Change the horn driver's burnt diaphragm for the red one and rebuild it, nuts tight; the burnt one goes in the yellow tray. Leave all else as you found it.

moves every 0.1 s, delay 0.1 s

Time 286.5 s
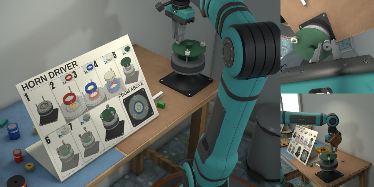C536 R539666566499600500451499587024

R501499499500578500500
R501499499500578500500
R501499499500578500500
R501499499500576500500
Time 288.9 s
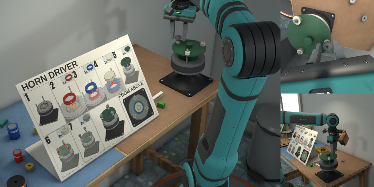C536 R539666566500600500403500525034

R500499499500422500500
R500499499500422501500
R501499499500422501500
R501499499500422501500
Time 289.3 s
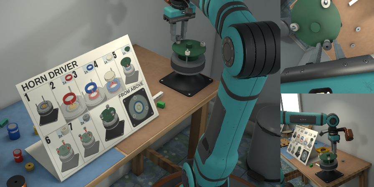C536 R539666566500600500417500445034

R501499499500422500500
R500499499500422500500
R500499499500421500500
R500499500499421500500
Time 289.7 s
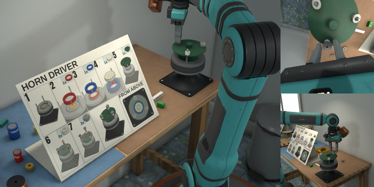C536 R539666566500600500485500401034

R501499500499422500500
R501499500499422500500
R501499499499422500500
R500499499500424500500
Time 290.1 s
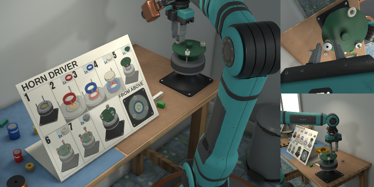C536 R539666566500600500564500423034

R500499499500439500500
R500499499500457500500
R501499499499476500500
hold
